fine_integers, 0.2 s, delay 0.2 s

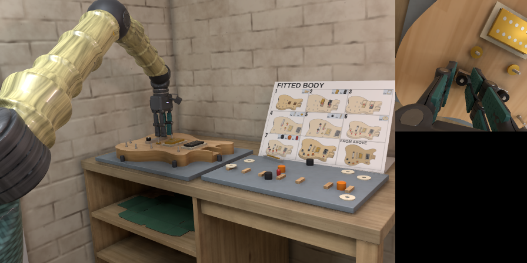R 929 71 970, -1 0 -100, -100 3 1, 27. Camera -277 -815 1257, 84 51 -20, 50 -86 -6
92909,7133,97039,21791,-22545,-161,2675

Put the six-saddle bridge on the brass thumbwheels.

92797,7060,98082,21807,-22527,-158,2675
